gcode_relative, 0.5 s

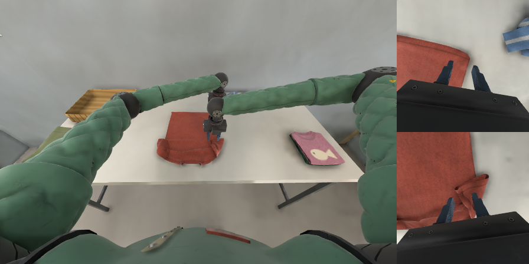R 601 -82 857, 0 0 -100, 0 -100 0, 42. L 851 -113 850, 0 5 -100, -4 -100 -5, 44. Base. Head 0 48. Camera 144 -3 1423, 66 0 -75, 0 -100 0

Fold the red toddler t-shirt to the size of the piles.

T1 G91 G1 X1.6 Y2.5 Z-19.4
T2 G91 G1 X0.1 Y3.1 Z-17.4
